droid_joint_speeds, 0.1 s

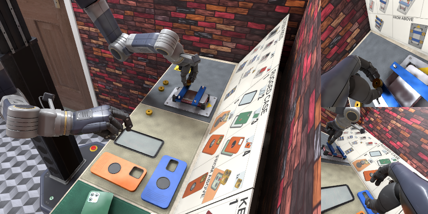R joints 55 -6 -33 116 57 -77 -61, 437 -140 142, 39 35 -85, 63 56 53, 37, tips 15 20 125, 24 73 125, 6 73 125, -10 40 66, -21 39 59. L joints 21 28 -40 88 -21 -109 83, 497 264 68, 0 0 -100, -27 -96 0, 20, tips 15 -28 124, 24 -63 125, 6 -63 125, -10 -40 65, -21 -39 59. Torso joints 609. Base. Camera 755 -508 635, -34 67 -66, 90 42 -3

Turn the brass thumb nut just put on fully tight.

[0.00, -0.01, 0.00, 0.01, 0.00, 0.00, 0.00, 0.61, 0.000, 0.000, 0.000, 0.000, 0.000, 0.000, 0.000, 0.000, 0.000, 0.000, 0.000, 0.000, 0.000, 0.000, 0.000, 0.75, -0.52, -0.27, 0.69, 0.20, 1.03, -1.78, 0.96, 0.005, -0.009, -0.004, -0.002, 0.016, -0.006, 0.005, 0.009, -0.003, 0.000, 0.002, -0.013, 0.000, 0.000, 0.000, 0.000, 0.000, 0.000, 0.00]
